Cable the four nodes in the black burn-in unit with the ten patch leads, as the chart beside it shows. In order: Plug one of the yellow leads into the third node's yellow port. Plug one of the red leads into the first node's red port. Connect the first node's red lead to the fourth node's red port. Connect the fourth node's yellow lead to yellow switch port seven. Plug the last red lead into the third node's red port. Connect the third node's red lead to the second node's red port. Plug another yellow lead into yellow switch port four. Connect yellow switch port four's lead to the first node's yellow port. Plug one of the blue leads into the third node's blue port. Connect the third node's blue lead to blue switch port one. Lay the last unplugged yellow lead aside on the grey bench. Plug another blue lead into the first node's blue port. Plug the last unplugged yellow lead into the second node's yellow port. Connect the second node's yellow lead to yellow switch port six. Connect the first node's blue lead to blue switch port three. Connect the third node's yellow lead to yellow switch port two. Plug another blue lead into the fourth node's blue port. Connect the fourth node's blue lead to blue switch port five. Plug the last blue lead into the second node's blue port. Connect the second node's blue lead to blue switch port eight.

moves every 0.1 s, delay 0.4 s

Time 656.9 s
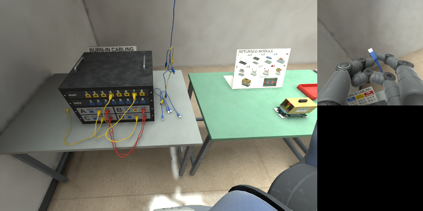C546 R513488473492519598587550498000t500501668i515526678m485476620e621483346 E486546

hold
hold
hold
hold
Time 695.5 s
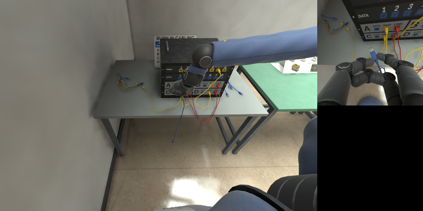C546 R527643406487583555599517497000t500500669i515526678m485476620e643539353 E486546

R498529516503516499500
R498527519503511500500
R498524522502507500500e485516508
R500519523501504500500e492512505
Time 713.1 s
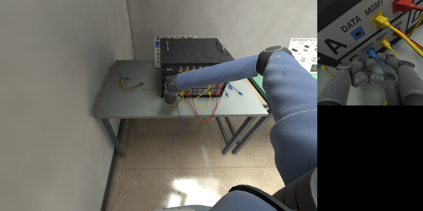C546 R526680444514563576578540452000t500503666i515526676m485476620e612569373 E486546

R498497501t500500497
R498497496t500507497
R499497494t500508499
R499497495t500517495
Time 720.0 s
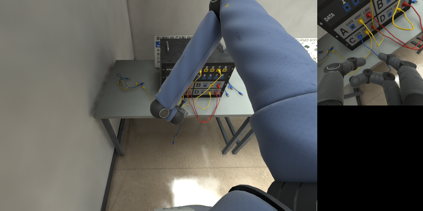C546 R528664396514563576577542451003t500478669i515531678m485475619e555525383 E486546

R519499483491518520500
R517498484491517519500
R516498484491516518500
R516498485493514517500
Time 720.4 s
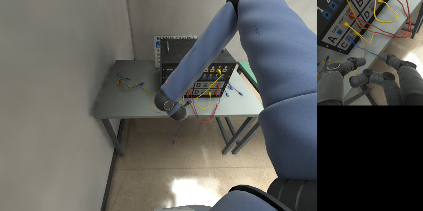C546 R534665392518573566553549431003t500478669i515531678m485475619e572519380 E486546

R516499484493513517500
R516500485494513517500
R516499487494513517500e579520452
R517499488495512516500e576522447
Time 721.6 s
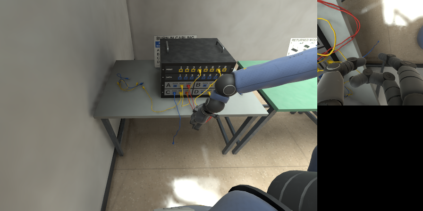C546 R553670376486592536466530411003t500478669i515531678m485475619e660536336 E486546

R503557499494509516500
R503555498495508515500
R502553498496508515500e494531506
R501551499498509514500e491534508
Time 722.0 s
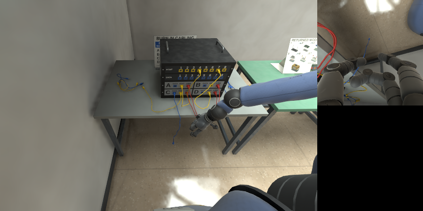C546 R554690375471592526450508414003t500478669i515531678m485475619e667550329 E486546

R501550500499509513500e489536509
R501551501499509512500e486541510
R501552503499509511500e482543512
R501554504499510510500e479548511
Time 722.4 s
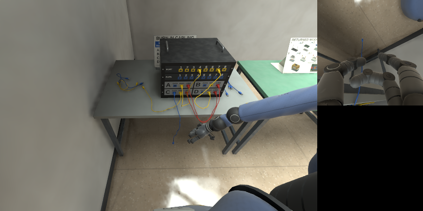C546 R555717375452585521439485423003t500478669i515531678m485475619e665563330 E486546

R500555507500511509500e476552510
R500556510500511508500
R497560514500511507500
R495562517499512506500e465563503
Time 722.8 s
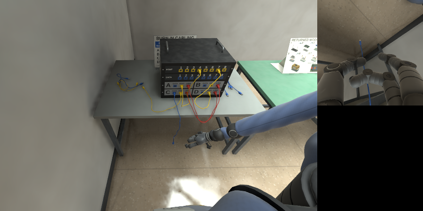C546 R555739377442577526433472432003t500478669i515531678m485475619e659578335 E486546

R488556521500510504500e461559504
R482548524501507502500e460552504
R481535522e470541499
R485523516500502500500e482530495
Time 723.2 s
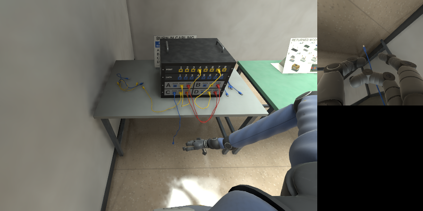C546 R555763382437570534427462443003t500478669i515531678m485475619e648601338 E486546

R492510508e492517495
hold
R499499499
hold
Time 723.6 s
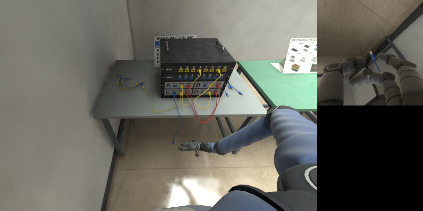C546 R549784392437567539424458450003t500478669i515531678m485475619e634621339 E486546

hold
hold
R500499501
hold
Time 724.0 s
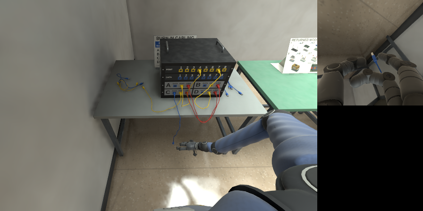C546 R547786394437567539424458451003t500478669i515531678m485475619e632625338 E486546

R500498501
hold
hold
hold
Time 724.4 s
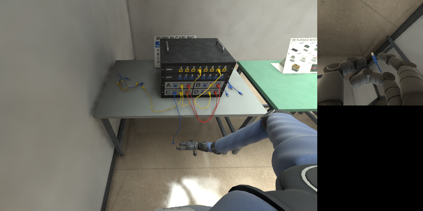C546 R547787395438567540424458451003t500478669i515531678m485475619e632625338 E486546

R496501497500505500500e502509491
R492503494500511500500e505516483
R487505491501517500500
R484505491501523500500
R481504492501528500500
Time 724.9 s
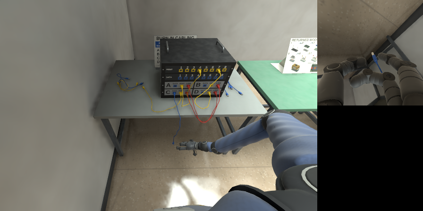C546 R547787395438567540424458451003t500478669i515531678m485475619e632625339 E486546

R483502495501531500500
R484501497501532500500e481530487
R485499499501532500500e476530489
R487498502501532499500e473531489
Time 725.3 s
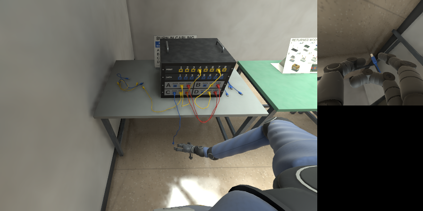C546 R542789392448567553414458470003t500478669i515531678m485475619e633632332 E486546

R488499502500533499500e469532488
R489499504501532500500e466532489
R490498505501532500500e463532490
R492499505501531499500e463529490
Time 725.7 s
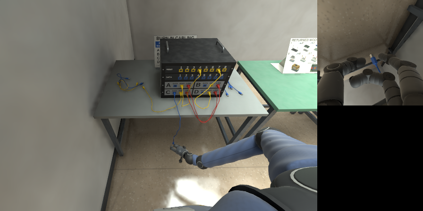C546 R537790393476567570410458510003t500478669i515531678m485475619e627644326 E486546

R493498505501528499500
R495498503500522499500
R497499502500515499500
R499499501501508499500
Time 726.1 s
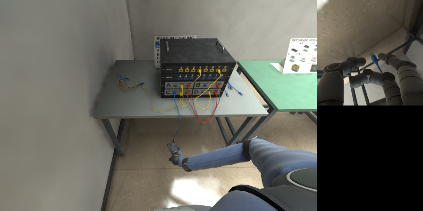C546 R534790395509567573424458549003t500478669i515531678m485475619e614656321 E486546

hold
hold
hold
hold
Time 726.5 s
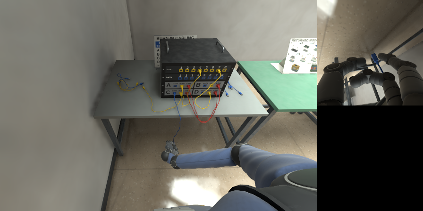C546 R533790396532568566443458571003t500478669i515531678m485475619e603665318 E486546

R500498503500498500500
R501498507500496499500
R503498509499495499500
R503498508499494499500
R502498504
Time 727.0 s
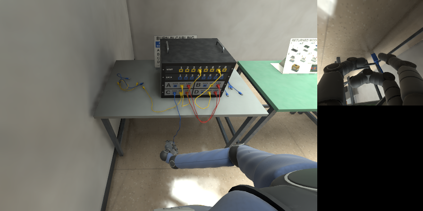C546 R533790396534567566444458572003t500478669i515531678m485475619e601665318 E486546

hold
hold
hold
Rt500512499i500490500
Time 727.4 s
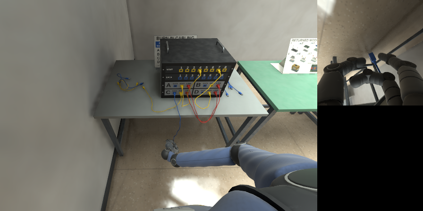C546 R534790400531567567439459568003t500478669i515531678m485475619e604664319 E486546

Rt500517498i500481494
Rt500517498i500481494
Rt500513497i500482493
Rt500517493i500482492
Rt500522489
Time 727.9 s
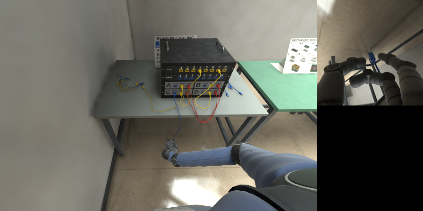C546 R534790400530567568438459568000t500480669i515529678m485475619e604664319 E486546

hold
Rt500522488
Rt500520489
Rt500518490
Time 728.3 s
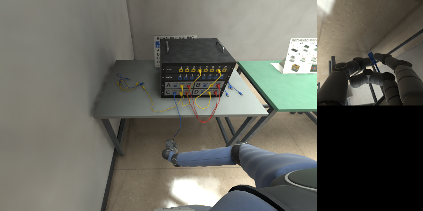C546 R534790400530567568438459568000t500492670i515518675m485475619e604664319 E486546

hold
hold
Rt500481506i500506500
Rt500488501i500510502
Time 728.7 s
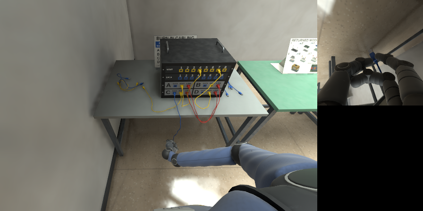C546 R534790400530567568438459568000t500497670i515522676m485475619e604664319 E486546

Rt500488500i500515502
Rt500488499i500506502
Rt500493499i500497501
Rt500499497
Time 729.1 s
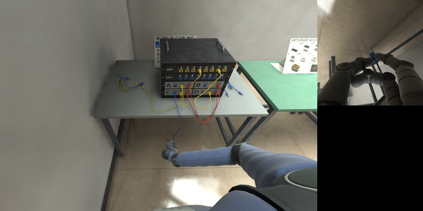C546 R534790400530567568438459568000t500496671i515522676m485476619e604664319 E486546

Rt500504497i500495500
hold
Rt500502499
Ri500499500
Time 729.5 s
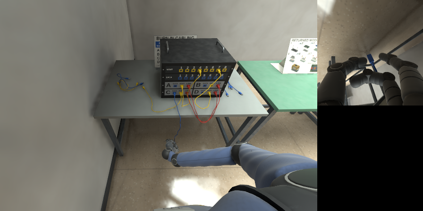C546 R534790400530567568438459568002t500479672i515532678m485475619e604664319 E486546

hold
hold
R505498502499501500500
R509498504498502500500
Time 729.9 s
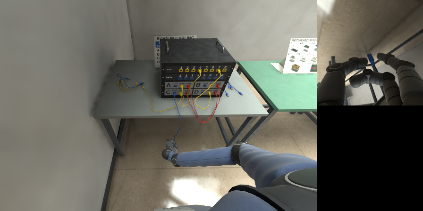C546 R534790400530567568438459568000t500483669i515527678m485475619e604664319 E486546

R508498503
hold
hold
hold
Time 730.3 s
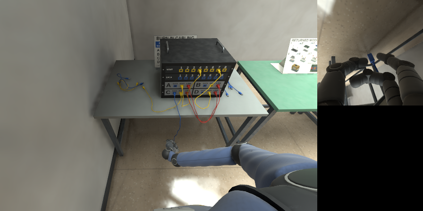C546 R534790400530567568438460568000t500483669i515527678m485475619e605664319 E486546

Rt500512499i500490500
Rt500517497i500481493
Ri500481493
Rt500511496i500482492
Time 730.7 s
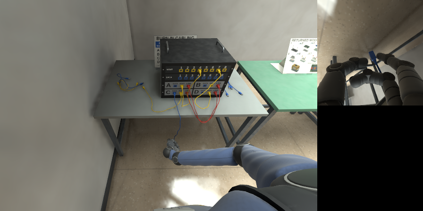C546 R536790401531568566440461569000t500483669i515527678m485475619e606664318 E486546

Rt500517491
Rt500520489
Rt500521488
Rt500521488
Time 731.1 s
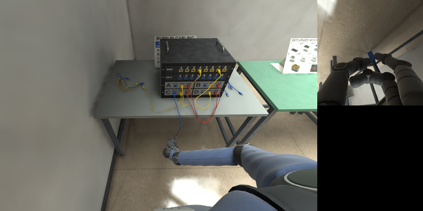C546 R536790401531568566440461569000t500493669i515520677m485475619e606664318 E486546

hold
hold
hold
R499491492
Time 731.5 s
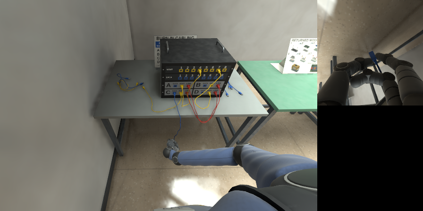C546 R536790401531568566440461569000t500497669i515523677m485475619e606664318 E486546

R499482484
R500470477500497500500
R501459474499494499500e530473514
R501451479497488497500e537464518
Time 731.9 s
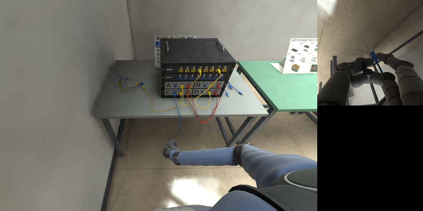C546 R536790401531568566440461569000t500499669i515525677m485475619e606664318 E486546

R501447486496482496500
R502445493495478495500
R502444497495476494500
R501445500495475493500e545456499
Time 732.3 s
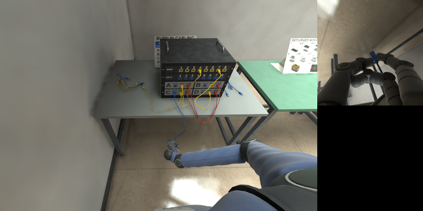C546 R536779392528569567437461567000t500499669i515525678m485476619e615656321 E486546

R501444501496474493500e545454497
R500446501496474493500e541456494
R501448500495474491500e538457493
R501449501496475490500e532458496
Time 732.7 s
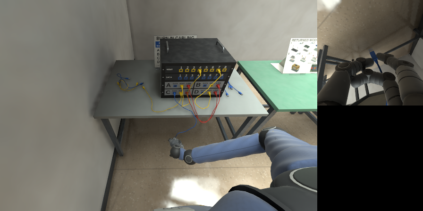C546 R537757388513572568417470547000t500499669i515525678m485476619e633638326 E486546

R500452500496475490500e526461498
R500453500497475490500e521462500
R500454500498475489500e517463502
R500456500498476487500
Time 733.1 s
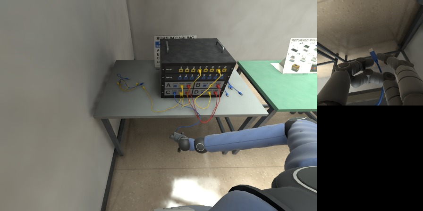C546 R536734389497576565402483514000t500499669i515525678m485476619e649620325 E486546

R500457501499476487500
R500458501500476487500
R500458501500476487500
R499458502500476487500
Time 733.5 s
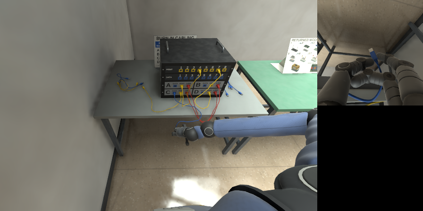C546 R536715388486579560402498479000t500499669i515525678m485476619e658604325 E486546

R500459503500476487500e503472508
R499460504499476487500
R498460504499476486500
R498462504499478486500
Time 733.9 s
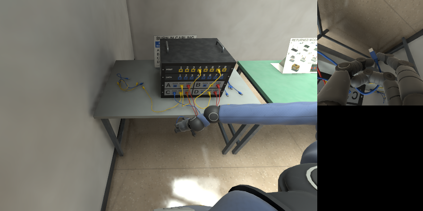C546 R536698389481582554417516447000t500500669i515525678m485476619e661593327 E486546

R498462506499478485500
R498464506498478483500
R498465506499479482500e480480528
R498465507500480482500e476478529
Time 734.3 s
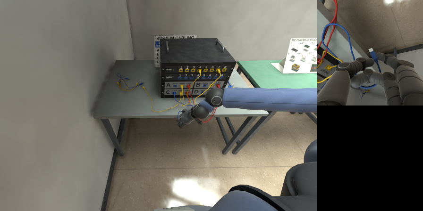C546 R536682390478585547444529422000t500500669i515526678m485476619e662582331 E486546

R497466506501480481500
R497467505503480481500
R497468505505481482500e478478524
R497470505506482484500e481469520
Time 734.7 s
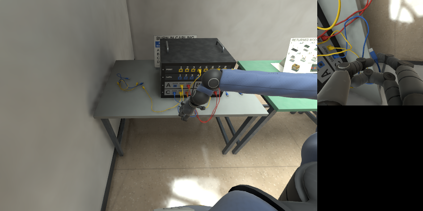C546 R536667392483590540479537409000t500500669i515526678m485476619e656575340 E486546

R497473504506484486500e485464516
R498475505507484487500
R498475508508482486500e486462511
R498478511507481484500e485457510
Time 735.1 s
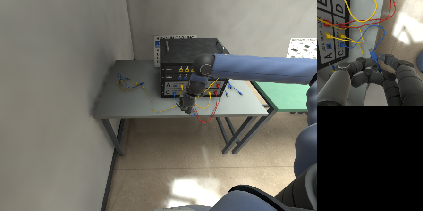C546 R536654394494591541516541410000t500500669i515526678m485476620e647566350 E486546

R497479518507480482500e481455511
R496486523505480481500e479462511
R496496528504482481500e476467512
R497500534504484483500e474469511
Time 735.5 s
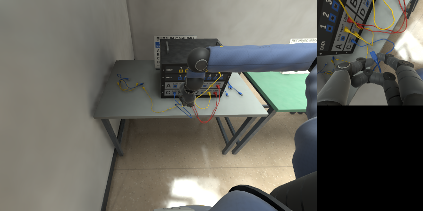C546 R536645398500587549545544422000t500500669i515526678m485476620e640552356 E486546

R498502535504489487500e479474508
R498503532503493492500e487488505
R499504528502495495500e497501502
R499504525501497497500e502508501
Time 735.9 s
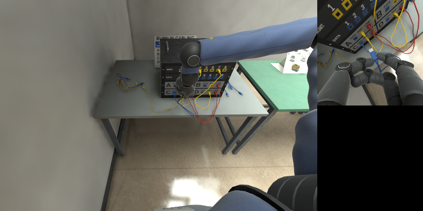C546 R535639408507582557576533444000t500500669i515526678m485476620e630534362 E486546

R499505525e502510501
R498505524501499500500e502510501
R499504522e503514501
R499502517501500500500e506516500
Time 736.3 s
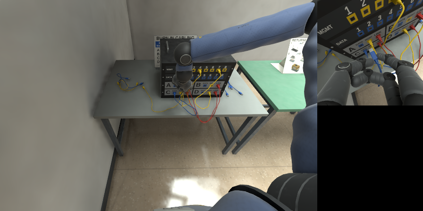C546 R535641423511578561587523456000t500500669i515526678m485476620e623526365 E486546

R499501508e506514499
R499499501e506508498
Re503504499
R499498498
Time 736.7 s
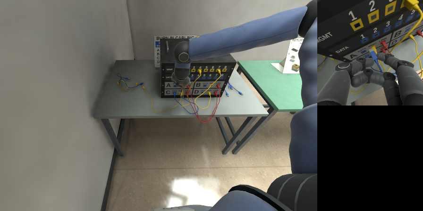C546 R535644434511578562588522457000t500500669i515526678m485476620e622530366 E486546

R498499500
R498499505501499500500
R497500509502499500500
R498500510503499500500
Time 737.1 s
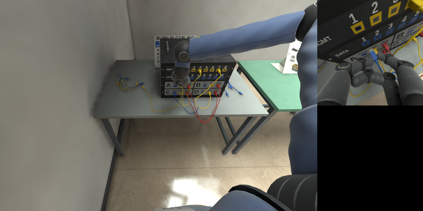C546 R535644436511577562588522457000t500500669i515526678m485476620e622532366 E486546

R497499508
R498498503
hold
hold
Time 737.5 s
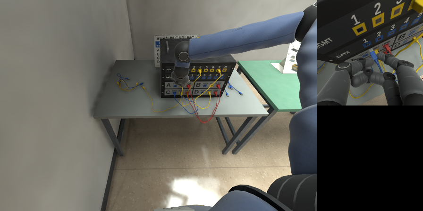C546 R534645439510577563588523458000t500500669i515526678m485476620e622533366 E486546

hold
hold
R498498498
hold
